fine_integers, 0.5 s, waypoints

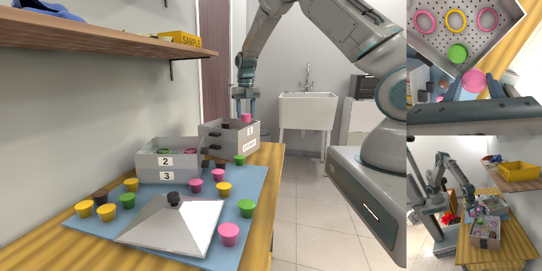R 401 -424 201, -1 1 -100, -94 -35 0, 47. Camera 402 543 382, 18 -95 -27, -98 -18 -4
40070,-42438,20096,-25742,17889,187,4726

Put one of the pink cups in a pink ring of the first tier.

40147,-54357,18926,-25759,17900,126,4534
